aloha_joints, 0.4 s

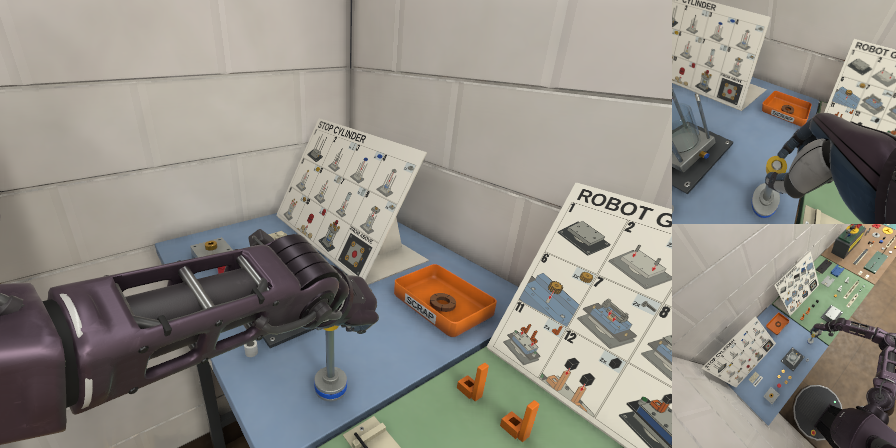R joints 53 80 -66 96 103 -36 11, 488 -327 983, -1 46 -89, 100 3 0, 12, tips 13 21 104, 13 53 105, 6 37 55, -8 35 49, -18 34 45. Torso joints 722. Base. Camera 275 -691 1328, 46 77 -44, 86 -52 -1
[0.922, 1.394, -1.156, 1.677, 1.806, -0.629, 0.191, 0.14, 0.013, 0.021, 0.104, 0.013, 0.053, 0.105, 0.006, 0.037, 0.055, -0.008, 0.035, 0.049, -0.018, 0.034, 0.045, 0.722, 0.000, 0.000, 0.000]

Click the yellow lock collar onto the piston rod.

[0.822, 1.307, -1.237, 1.556, 1.902, -0.473, 0.008, 0.00, 0.014, 0.032, 0.102, 0.015, 0.043, 0.102, 0.006, 0.037, 0.053, -0.008, 0.036, 0.048, -0.018, 0.035, 0.043, 0.724, 0.000, 0.000, 0.000]
